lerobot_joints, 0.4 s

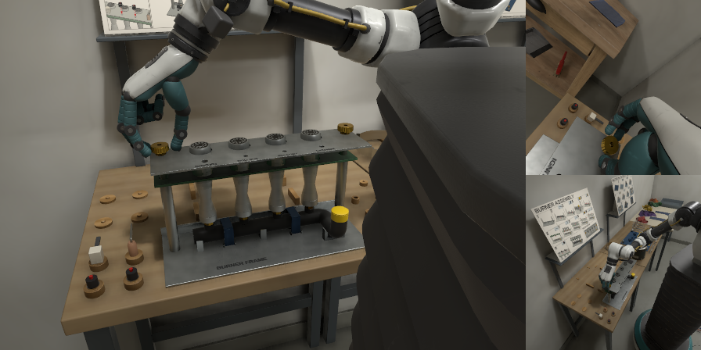R joints -7 42 122 44 -70 -1, 405 -326 194, -1 -1 -100, 93 37 -1, 27, tips 15 26 124, 24 68 125, 6 68 125, -10 41 66, -21 39 60. Torso joints 462. Base. Camera 187 170 393, 12 -89 -44, -99 -12 -2
{"j1.pos": -7.2, "j2.pos": 42.2, "j3.pos": 121.6, "j4.pos": 43.5, "j5.pos": -69.8, "j6.pos": -0.5, "grip.pos": 28, "thumb_x.pos": 15.1, "thumb_y.pos": 25.8, "thumb_z.pos": 124.0, "index_x.pos": 24.0, "index_y.pos": 67.9, "index_z.pos": 124.9, "middle_x.pos": 5.8, "middle_y.pos": 67.7, "middle_z.pos": 124.9, "ring_x.pos": -9.6, "ring_y.pos": 40.5, "ring_z.pos": 65.6, "little_x.pos": -21.3, "little_y.pos": 39.1, "little_z.pos": 59.6, "t1.pos": 462.4, "forward.pos": 0.0, "left.pos": 0.0, "turn_left.pos": 0.0}

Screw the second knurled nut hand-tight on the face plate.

{"j1.pos": 7.8, "j2.pos": 44.0, "j3.pos": 105.7, "j4.pos": 77.4, "j5.pos": -87.9, "j6.pos": -53.8, "grip.pos": 28, "thumb_x.pos": 15.2, "thumb_y.pos": 26.1, "thumb_z.pos": 124.0, "index_x.pos": 24.0, "index_y.pos": 67.9, "index_z.pos": 124.9, "middle_x.pos": 5.8, "middle_y.pos": 67.5, "middle_z.pos": 124.9, "ring_x.pos": -9.6, "ring_y.pos": 40.6, "ring_z.pos": 65.8, "little_x.pos": -21.0, "little_y.pos": 39.1, "little_z.pos": 58.9, "t1.pos": 462.4, "forward.pos": 0.0, "left.pos": 0.0, "turn_left.pos": 0.0}
